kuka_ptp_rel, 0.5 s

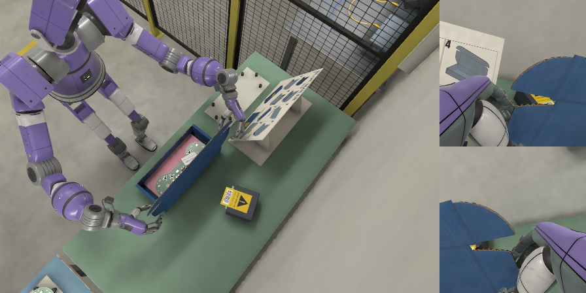R joints 56 37 -15 77 74 -58 26, 627 -235 170, 10 76 -65, 99 -16 -3, 38, tips 15 20 124, 21 73 125, 4 74 125, -12 75 121. L joints 56 20 1 77 57 -70 20, 637 193 171, 8 -76 -64, -99 -12 2, 44, tips 15 -17 124, 21 -76 125, 4 -76 125, -12 -77 122. Torso joints 472. Base. Camera 901 -226 1349, -20 28 -94, 78 62 2

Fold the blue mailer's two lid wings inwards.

R: PTP_REL {A1 0.00, A2 -0.11, A3 -0.12, A4 0.15, A5 -0.21, A6 0.09, A7 0.25}
R: GRIP(39.9)
R: SET_thumb({thumb_x 0.0, thumb_y 2.4, thumb_z -0.4})
R: SET_index({index_x 0.0, index_y 0.0, index_z -0.5})
R: SET_middle({middle_x 0.0, middle_y 0.1, middle_z 0.5})
L: PTP_REL {A1 0.01, A2 -0.12, A3 -0.09, A4 0.03, A5 -0.13, A6 0.07, A7 0.10}
L: GRIP(39.8)
L: SET_thumb({thumb_x 0.1, thumb_y -1.3, thumb_z 0.0})
L: SET_index({index_x 0.0, index_y -0.2, index_z 0.0})
L: SET_middle({middle_x 0.0, middle_y 3.2, middle_z -0.5})
L: SET_ring({ring_x 0.0, ring_y 2.6, ring_z 0.0})
